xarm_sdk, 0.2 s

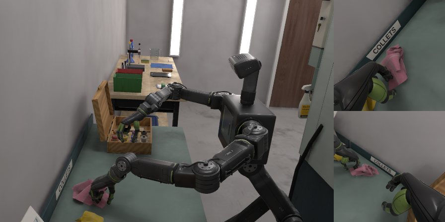R 561 -7 158, 7 29 -96, 96 22 14, 36, tips 15 21 124, 24 73 126, 6 73 125, -10 41 66, -22 39 59. L 635 274 24, -1 2 -100, -95 31 2, 29, tips 15 -25 125, 23 -68 126, 6 -69 125, -10 -40 66, -21 -39 59. Base. Camera 484 1286 792, -7 -93 -35, -100 5 7
right.set_servo_cartesian([561.2, -6.9, 157.6, 171.8, -15.2, 105.3])
right.set_gripper_position(322)
right.move_thumb(14.7, 21.2, 124.4)
right.move_index(23.6, 72.6, 125.5)
right.move_middle(6.4, 72.6, 125.4)
right.move_ring(-9.9, 40.5, 65.6)
right.move_little(-21.5, 39.2, 59.4)
left.set_servo_cartesian([635.4, 274.3, 23.9, 178.9, 0.9, -108.1])
left.set_gripper_position(252)
left.move_thumb(15.0, -24.9, 124.8)
left.move_index(23.5, -68.3, 125.9)
left.move_middle(6.2, -68.6, 125.5)
left.move_ring(-10.1, -40.2, 66.4)
left.move_little(-21.0, -39.4, 59.4)
base.move(0.0, 0.0, 0.0)

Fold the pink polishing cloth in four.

right.set_servo_cartesian([561.4, -6.6, 157.5, 171.8, -15.2, 105.3])
right.move_thumb(14.8, 21.0, 124.4)
right.move_index(23.6, 72.7, 125.5)
right.move_middle(6.4, 72.7, 125.3)
right.move_ring(-9.9, 40.6, 65.0)
right.move_little(-21.5, 39.2, 59.9)
left.set_servo_cartesian([635.7, 274.4, 19.5, 179.5, 0.1, -108.1])
left.move_thumb(15.2, -24.9, 124.8)
left.move_middle(6.2, -68.4, 125.8)
left.move_ring(-10.1, -40.3, 66.6)
left.move_little(-20.7, -39.4, 59.4)
